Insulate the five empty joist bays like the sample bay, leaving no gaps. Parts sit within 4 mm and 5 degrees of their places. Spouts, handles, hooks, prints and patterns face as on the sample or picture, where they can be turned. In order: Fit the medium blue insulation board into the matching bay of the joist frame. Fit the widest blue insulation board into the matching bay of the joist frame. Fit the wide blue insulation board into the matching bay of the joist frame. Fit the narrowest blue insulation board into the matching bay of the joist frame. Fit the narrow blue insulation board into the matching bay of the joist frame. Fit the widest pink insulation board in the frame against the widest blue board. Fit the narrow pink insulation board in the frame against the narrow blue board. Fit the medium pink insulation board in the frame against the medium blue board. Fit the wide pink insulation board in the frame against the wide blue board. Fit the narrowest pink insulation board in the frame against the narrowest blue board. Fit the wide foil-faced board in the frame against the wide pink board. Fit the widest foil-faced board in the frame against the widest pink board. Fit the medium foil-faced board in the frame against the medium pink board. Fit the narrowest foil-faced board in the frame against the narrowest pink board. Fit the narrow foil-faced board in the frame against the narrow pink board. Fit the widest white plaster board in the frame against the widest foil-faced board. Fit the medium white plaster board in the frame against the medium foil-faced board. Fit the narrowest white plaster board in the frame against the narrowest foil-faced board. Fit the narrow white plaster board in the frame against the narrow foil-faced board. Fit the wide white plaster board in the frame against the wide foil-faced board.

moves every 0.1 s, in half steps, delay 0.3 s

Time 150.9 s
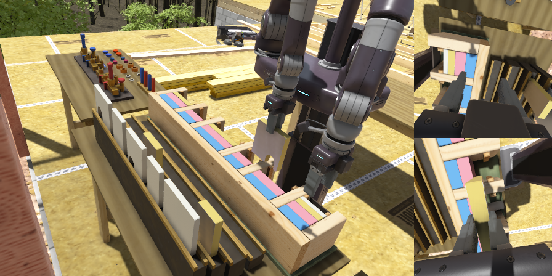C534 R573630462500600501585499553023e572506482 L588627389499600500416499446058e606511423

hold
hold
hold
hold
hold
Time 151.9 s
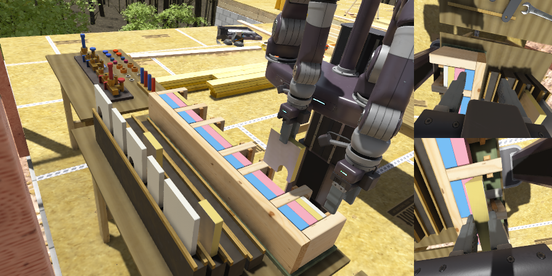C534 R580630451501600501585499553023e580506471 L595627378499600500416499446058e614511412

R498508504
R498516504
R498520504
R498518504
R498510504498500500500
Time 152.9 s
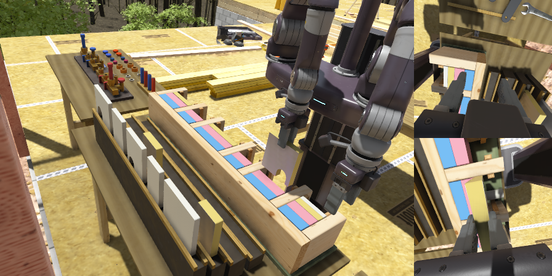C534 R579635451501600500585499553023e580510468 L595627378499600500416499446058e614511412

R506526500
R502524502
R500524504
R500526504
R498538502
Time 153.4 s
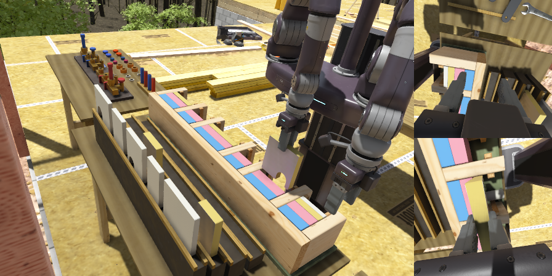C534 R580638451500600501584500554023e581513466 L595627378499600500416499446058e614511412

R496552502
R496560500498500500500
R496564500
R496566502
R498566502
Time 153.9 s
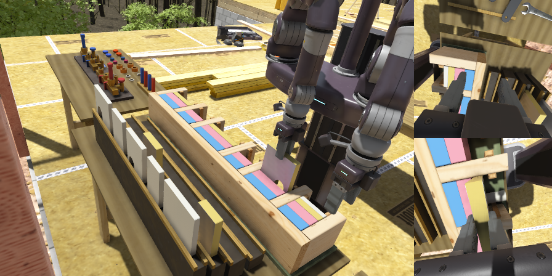C534 R580648451500600500584500554023e580522461 L595627378499600500416499446058e614511412

R500560502
R500552504
R500538504
R500524504500500500512
R500512502
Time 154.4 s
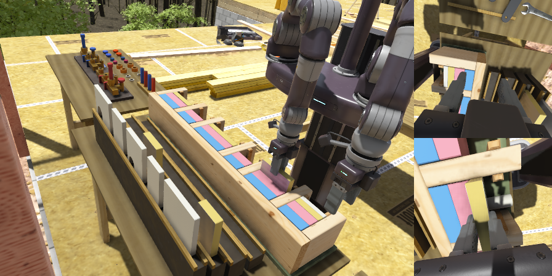C534 R579665450500600500584500554023e580538456 L595627378499600500416499446058e614511412

Re501508546
R500498502e501502548
R500494502
R500474502
R500458504
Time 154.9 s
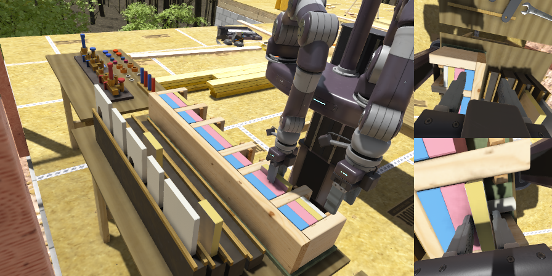C534 R579671450500600500584500554035e579544454 L595627378499600500416499446058e614511412

R502464504
R502482504
Re503500542
Re501504540
R502500502500500500465
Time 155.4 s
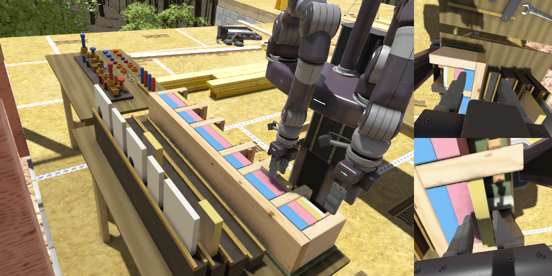C534 R579665450500600500584500554035e580538456 L595627378499600500416499446058e614511412

Re501504540
Re501504540
Re499504540
R500500502
R500506502
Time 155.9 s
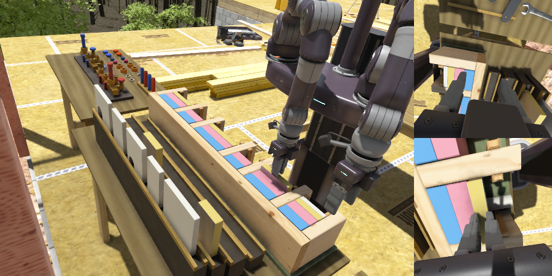C534 R580664450500600500584500554000e580537456 L595627378499600500416499446058e614511412

R500514502
R500518504
R500518504
R500518504
R500520504
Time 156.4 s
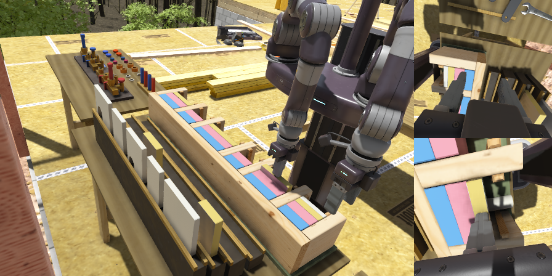C534 R580666450500600500584500554000e580539455 L595627378499600500416499446058e614511412

R500516504
R500512502
R500508502
R500506504
Re499510550
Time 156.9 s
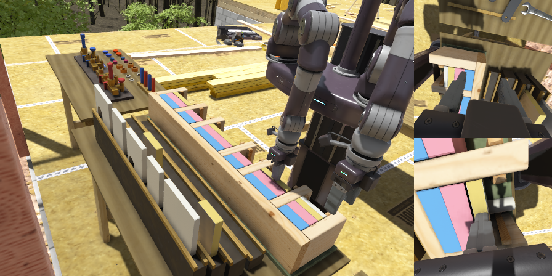C534 R580671450500600500584500554000e580543454 L595627378499600500416499446058e614511412

Re499510550
Re499508550
Re499508550
hold
hold
R496486502 L484500505
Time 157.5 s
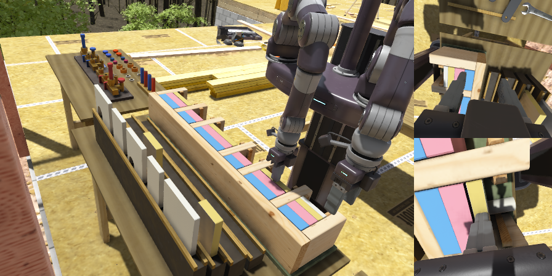C534 R580671450500600500584500554000e580545454 L595627378499600500416499446058e614511412

R490470503500500500540 L462502507500500500487
R466456504500500500540 L432506509
R438454508500500500540 L408508510
R414458508500500500517 L393510513
R400466509e411468516 L387510514e464518498
R397470511500500500500e411472520 L389510513e438536502
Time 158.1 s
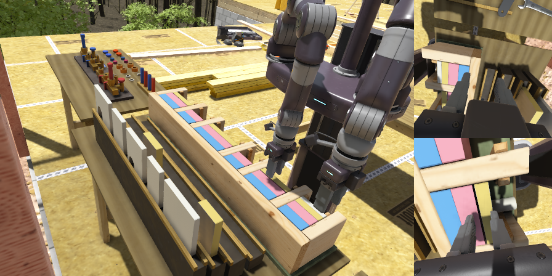C534 R577666451500600500584500554028e577539456 L588628379500600500416500446045e610513411

R398470511e414476526 L389510513e436538500
R398470511e453486519 L391512513e434540498
R397470511 L391510513500500502500
R392468509 L391510513
R392468509 L389508513
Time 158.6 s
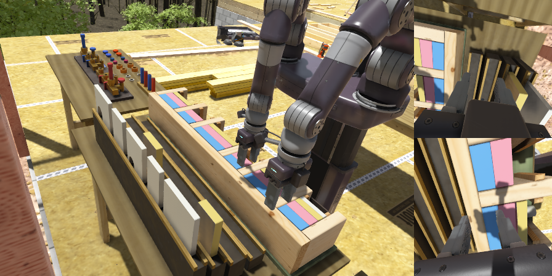C534 R549656453500600500584500554045e555531461 L557631381501600500416500446045e593521411

R392468509 L397510513
R393468511 L409508512500500502500
R394470509e471496522 L432506509e456538499
R394470509e456502533 L458504505e470522498
R395468511e456506531 L482500503e484512497
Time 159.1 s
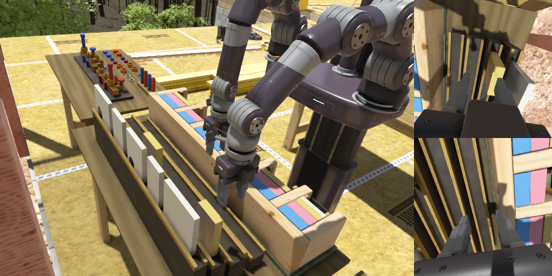C534 R521648455501600499584500554045e538525472 L529634383501600500416501446045e577533412

R394468509e458512529 Le496506498
R396470509e462520525
R396470509e461526523
R402470509e463528521
R414474508e469530514
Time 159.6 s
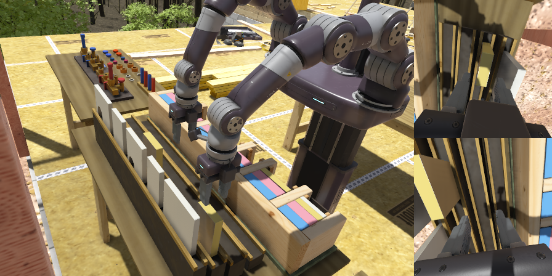C534 R493641458501600500584500554045e526526481 L521635384500600500416500446045e571539412

R438480506e477526510
R462488505e484520505
R484494501
hold
hold
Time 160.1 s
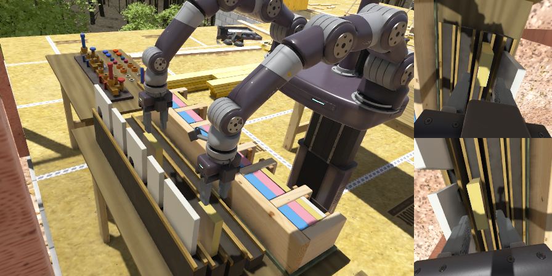C534 R471635460501600500584500554045e518531486 L520635384500600500416500446045e571539412

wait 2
R502498502
R502496502 L502498500
R504496500
L504498500
hold
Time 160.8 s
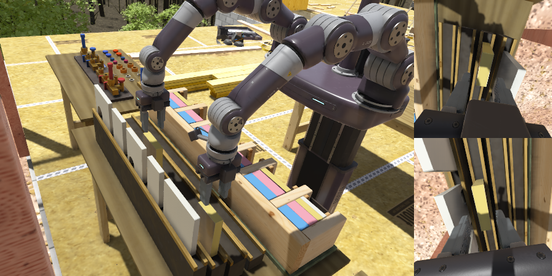C534 R470634459500600500584500554045e517533487 L521635384500600500416500446045e571538412

hold
hold
R502526500502500500500 L500526500500498498500
R500554500 L498556498
R500568500 L500568498
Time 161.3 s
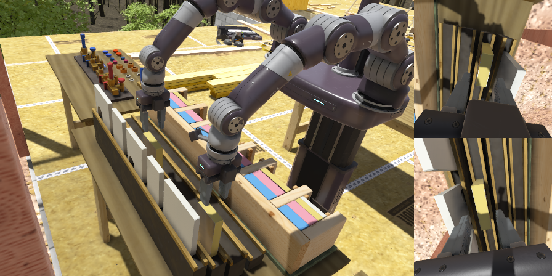C534 R470634459500600500584500554045e517532487 L521635384500600500416500446045e571538412

R500560500 L500560498
R502538500 L502538500
R504516502 L504518502
hold
hold
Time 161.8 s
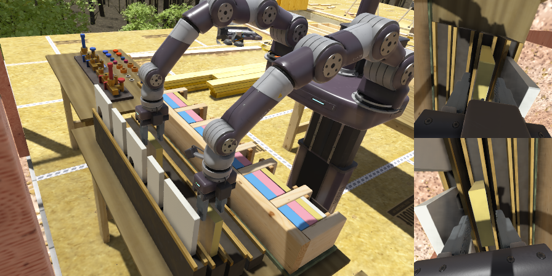C534 R470648459501600501584499554045e515542485 L520649383502600500417502445045e568549411

hold
R500500500500500500474 L502498500500500500474
hold
hold
L502498502
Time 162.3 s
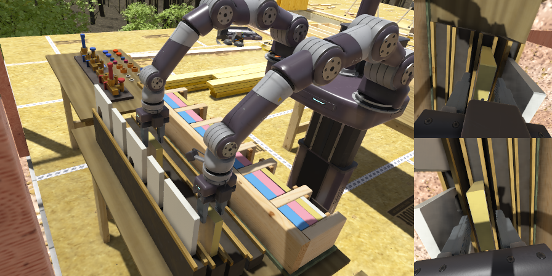C534 R470649459500600501584500554045e514544485 L520650383501600500417501445042e568551411

R504494502 L502496502
R504482502500500500494 L502484502500500500494
R504466504 L504466504
R507448516 L509448515
R516440533 L516440531
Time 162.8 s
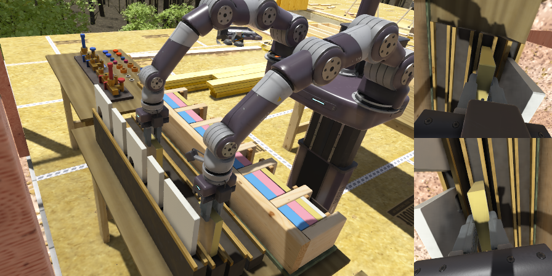C534 R470649459500600501584499554023e514544485 L520650383501600500417501445023e568551411

R528452560 L526452558
R538472584 L538472584
R543486599 L543486597
R543492603 L543492599
R545494601 L545494599
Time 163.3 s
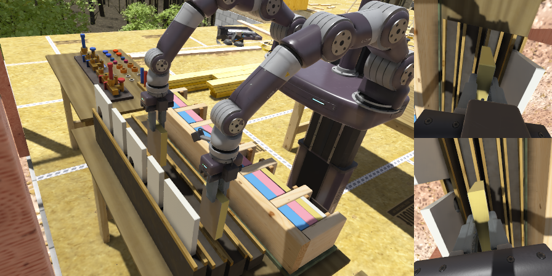C534 R474637468500600500584500554023e517531489 L524639392501600499417500445023e571538415

R545494601 L545494599
R545492601 L547494601
R545492601 L547494601
R545494601 L545494601
R545494601 L545496599
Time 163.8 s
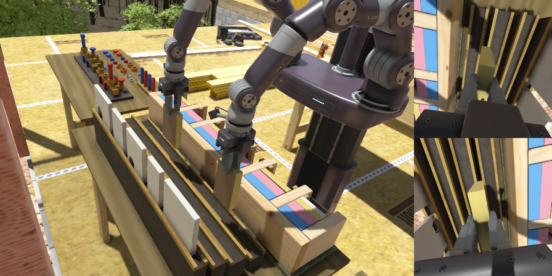C534 R483636492500600500584500554023e519519503 L533637415501600499416500445023e576526429

R545496601 L545498599
R545498599 L545498599
R545498599 L545498599504500500500
R545498599 L545498599
R545498601 L547500601
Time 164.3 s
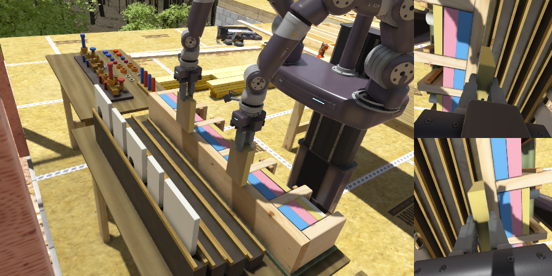C534 R495634521500600500584500554023e521513520 L545636444501600499416500445023e581519444

R543498599 L545500601502500498500
R540498594 L542498593
R538500584 L538500584
R528500560 L528500560
R519500537 L519500539
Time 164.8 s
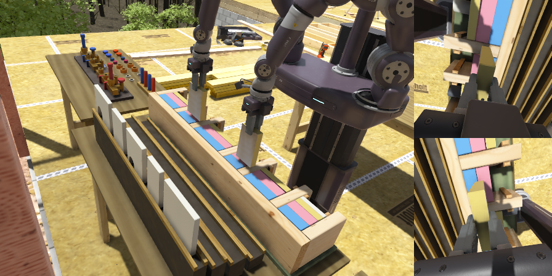C534 R506634547500600500584500554023e526510539 L556636469501600499416501445023e586517459

R507500518 L509498517
R502500504
hold
hold
R502498500
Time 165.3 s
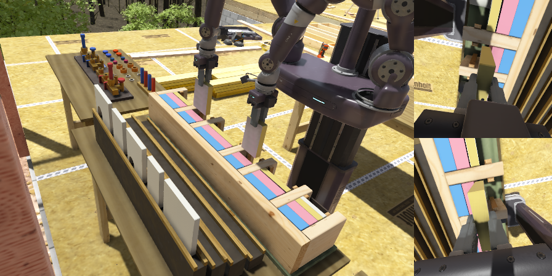C534 R511635559500600501584499554023e529511549 L561636481501600500416501445023e589517467

hold
R502504500500502502500 L502506498
R504516500 L502516498
R504522500498500502500 L502522498498502502500
R502524500 L502524498
R502524498 L502524498
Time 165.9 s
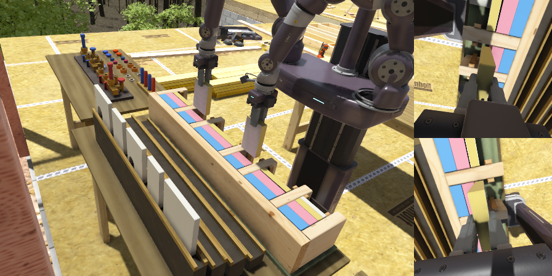C534 R511635559500600501584500554023e529511549 L561636481502600500416501445023e589517467

R502524498 L502526498
R502530496 L502532498
R500544496 L502546496
R498558496 L500558496
R496566496 L498564496
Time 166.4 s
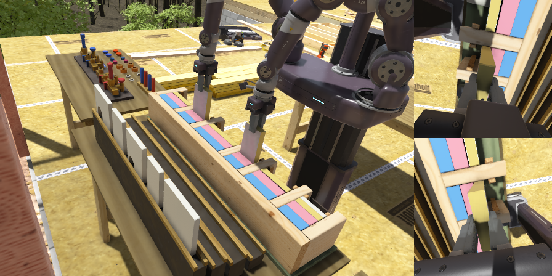C534 R511642559499600500584501554023e526517551 L561643481501600499416500446023e586522469

R496568494 L498568496
R498568496 L500568496
R500564496 L500564496
R502556498500500502500 L502558496
R502546498 L502548498
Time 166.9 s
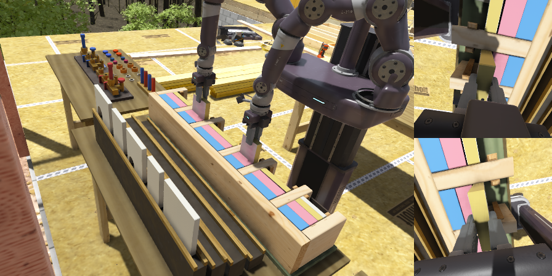C534 R510656558500600500584500554023e520530553 L560657480501600499416501446023e581534471

R504532498 L504532498
R502518498500500500512 L504518500500500500512
R504508498
hold
R502498500
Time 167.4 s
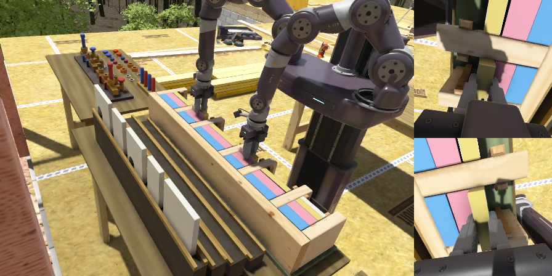C534 R510669558499600500584501554023e518543554 L560670480501600499416500446023e577546473

R500486500 L500486498
R500464500 L500466500
R502458500 L502460500
R506472500 L504474500
R506488502 L504490500
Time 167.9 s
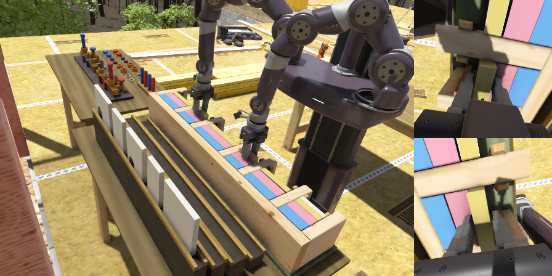C534 R510670558499600500584501554035e518543554 L560671480501600499416500446035e577546473

Re533506486
L502498500
Re531506484
R502498498500500502465 L504498500500500500465
Re533508486
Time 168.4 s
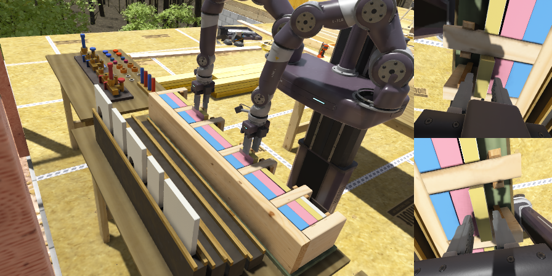C534 R510664558499600500584501554035e519537554 L560665480501600499416500446035e578541472

Re533508486
Re533508486 L502500498
R502504500 L500504498
R502512500 L502510500
R504516498 L502516500
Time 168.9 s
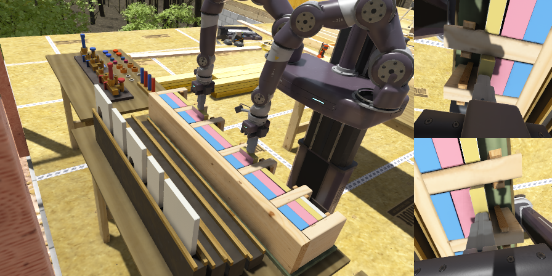C534 R510664558498600501584501554000e519537554 L560665480501600499416500446000e578541472

R504518498 L502518500
R504520498 L502520498
R502522500 L502520498
R502518500 L502518500
R502514498 L502514500
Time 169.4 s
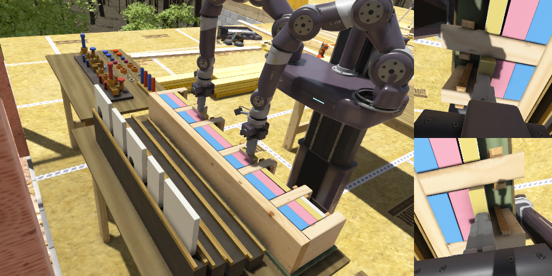C534 R510667558498600500584501554000e518540554 L560668480501600499416500446000e578544473

R502510498 L502510498
R502508498 L502508498
R502498498 L502500498
R500480494 L498482496
R485460483500500500536 L485462483500500500536
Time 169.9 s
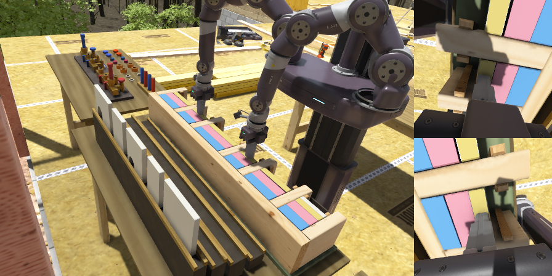C534 R510671558498600500584501554000e517544555 L560672480501600499416500446000e577547473

R466444464 L467444462
R448438447 L450438445
R436440436 L437440434
R429442433 L431444428
R429444433 L429444429
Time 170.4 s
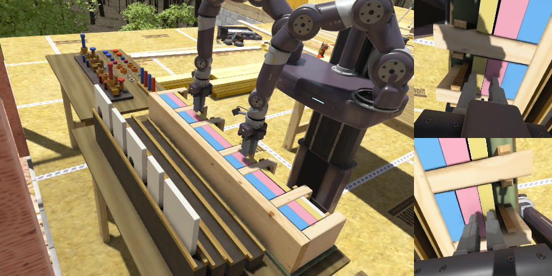C534 R506664555499600500584501554031e517538550 L556665477501600500416500446036e576541469

R427444433 L429442431
R429444433 L431442430
R429444433 L431442430
R429442433500500498500 L431444430
R429442433 L431444430498500502500
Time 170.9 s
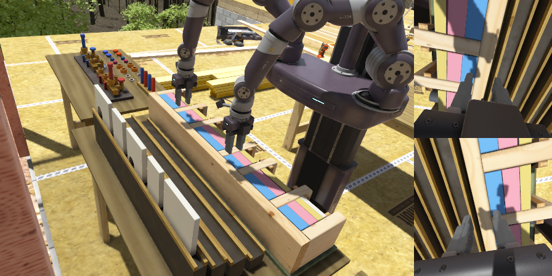C534 R488649538499600501584501554036e514527534 L539650459501600500416501446036e573532455

R431444432 L433444430
R431446434 L435444434
R438450440 L440450438
R449458451 L452460449
R466470466 L468472466
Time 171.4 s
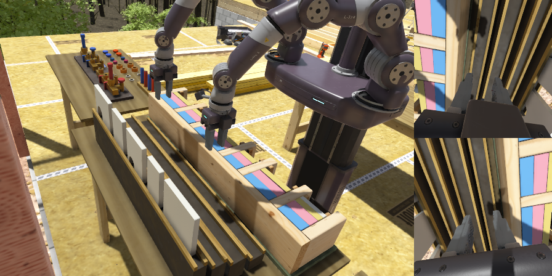C534 R469635520500600501584500554036e513523521 L520636441500600500416500446036e569529444

R485484481 L485482483
R496492494 L497492492
Re514522503 L502496498
hold
Re514520503
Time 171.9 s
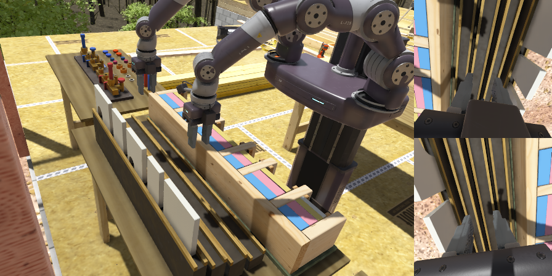C534 R457626509500600501584500554036e512525515 L509627430501600500416500446036e566530438

Re514520503
R504498498
hold
R506496498
hold
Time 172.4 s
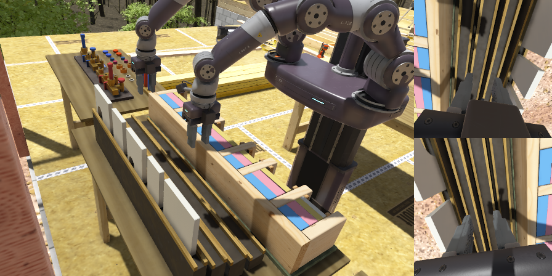C534 R457626508500600501584500554036e511525515 L509627430500600499416500446036e566530438

hold
L504498498
R502498500
B504494500
B511482500
B519469500
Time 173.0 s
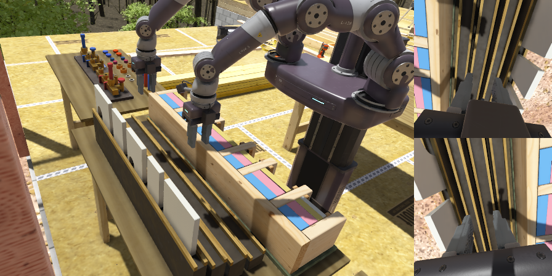C534 R457625508500600501584500554036e512525515 L509627429500600499416500446036e566530438

B525459499
B530452499
L494502506 B532447499
B532447500
B529451500
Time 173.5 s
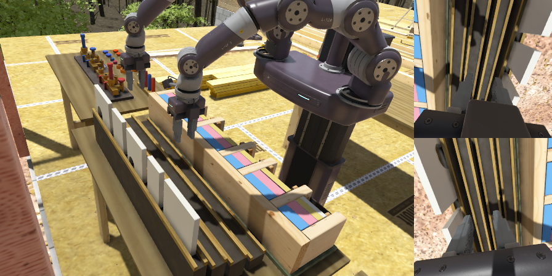C534 R446625513499600501584500554036e499525521 L498626434500600500416500446036e554531443

B525459499
B519469499
R510494495 B512481500
hold
hold
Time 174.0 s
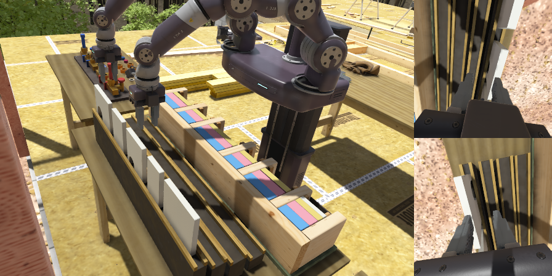C534 R415626529500600500585500553036e473524534 L467627450501600499416500446036e527530456

hold
hold
hold
hold
hold
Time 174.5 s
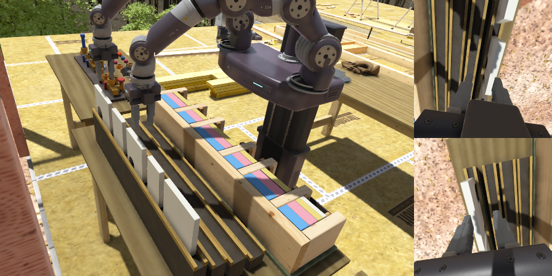C534 R414625529499600501585500553036e468524536 L465626450500600499416500446036e522530458

hold
hold
hold
R495496490 L497498492
R485498483 L487498485
